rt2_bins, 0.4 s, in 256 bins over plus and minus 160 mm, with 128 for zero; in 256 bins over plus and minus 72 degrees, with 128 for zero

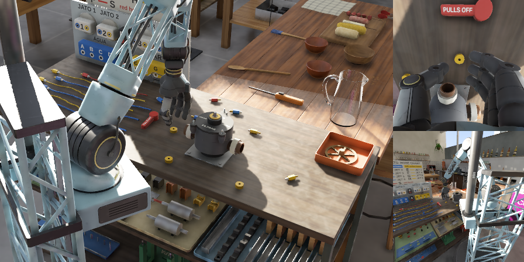R 508 384 895, 0 -1 -100, 84 54 0, 40, tips 0 -32 176, 30 30 178, 0 30 178, -30 30 178. Base. Camera -321 -1158 2010, 43 71 -56, 87 -50 4

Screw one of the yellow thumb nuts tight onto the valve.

0 128 128 107 128 128 128 189 128 128 128 128 128 128 128 128 128 128 128 128 128 128 128
